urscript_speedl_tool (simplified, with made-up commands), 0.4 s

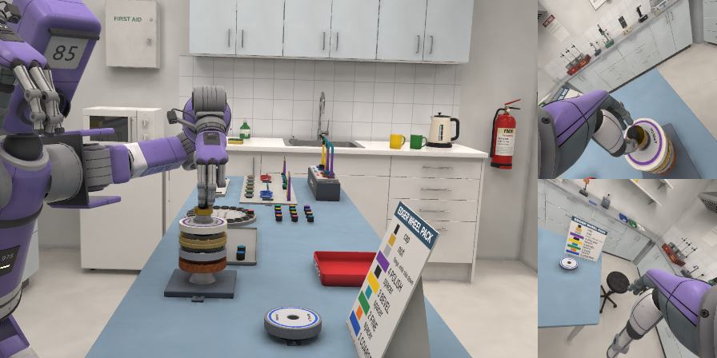R -335 64 779, 0 100 0, 88 0 -48, 96, tips 15 -12 123, 21 106 124, 4 106 125, -13 107 122. L -124 234 1144, 0 100 0, -20 0 98, 26, tips 15 -26 124, 24 -68 125, 6 -67 125, -10 -40 66. Base. Camera 427, 1 17 99, 100 -3 0

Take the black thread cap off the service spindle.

right: speedl(in_tool([0.000, 0.000, 0.000, 0.00, 0.00, 0.00]), a=5)
right: rq_move(0)
right: set_thumb([0.000, 0.000, 0.000])
right: set_index([0.000, 0.000, 0.000])
right: set_middle([0.000, 0.000, 0.000])
right: set_ring([0.000, 0.000, 0.000])
left: speedl(in_tool([0.003, 0.001, 0.011, 0.00, 0.00, 0.00]), a=5)
left: rq_move(186)
left: set_thumb([0.000, 0.000, 0.000])
left: set_index([0.000, 0.000, 0.000])
left: set_middle([0.000, 0.000, 0.000])
left: set_ring([0.000, 0.000, 0.000])
set_base([0.000, 0.000, 0.000])
